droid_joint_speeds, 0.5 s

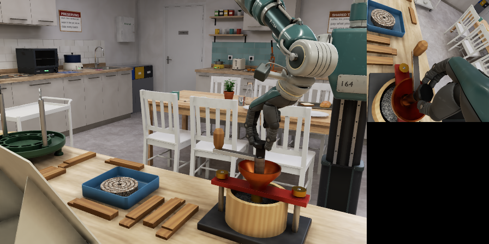R joints 121 19 -140 87 120 -95 173, 515 -181 1134, 2 -2 -100, -61 -79 0, 31, tips 14 23 124, 23 69 125, 6 70 125, -10 43 56, -22 41 51. Torso joints 834. Base. Camera 1236 -16 1357, -86 -44 -24, -46 89 1

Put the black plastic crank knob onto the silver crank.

[-0.02, 0.32, 0.31, 0.59, -0.92, 0.07, -0.68, 0.53, 0.001, -0.019, 0.001, 0.000, 0.018, -0.001, 0.000, 0.021, 0.001, 0.001, -0.001, 0.004, 0.001, -0.003, 0.003, 0.001, 0.000, 0.000, 0.000]
